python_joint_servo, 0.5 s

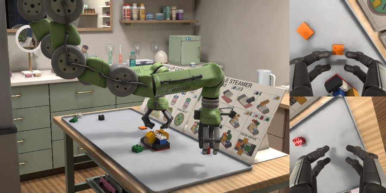R joints 16 3 54 40 139 120 -120, 539 -330 898, 0 0 -100, -46 -89 0, 42, tips 18 -29 147, 18 30 146, -18 29 146, -18 -29 147. L joints -14 25 13 56 142 116 -68, 576 74 851, 0 0 -100, 73 -68 0, 33, tips 18 24 131, 18 -24 131, -18 -24 131, -18 24 130. Torso joints 795. Base. Camera -249 -1289 1348, 48 85 -21, 87 -49 0
right.servo_j([0.283, 0.047, 0.938, 0.706, 2.433, 2.091, -2.086])
right.gripper.move(0.042)
right.move_thumb(0.018, -0.029, 0.147)
right.move_index(0.018, 0.030, 0.146)
right.move_middle(-0.018, 0.029, 0.146)
right.move_ring(-0.018, -0.029, 0.147)
left.servo_j([-0.241, 0.434, 0.226, 0.984, 2.476, 2.016, -1.183])
left.gripper.move(0.033)
left.move_thumb(0.018, 0.024, 0.131)
left.move_index(0.018, -0.024, 0.131)
left.move_middle(-0.018, -0.024, 0.131)
left.move_ring(-0.018, 0.024, 0.130)
torso.move(0.795)
base.move(0.000, 0.000, 0.000)

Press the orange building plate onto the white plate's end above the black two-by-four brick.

right.gripper.move(0.043)
right.move_middle(-0.018, 0.028, 0.146)
left.servo_j([-0.245, 0.452, 0.186, 0.953, 2.517, 1.939, -1.139])
left.gripper.move(0.032)
left.move_index(0.018, -0.024, 0.130)
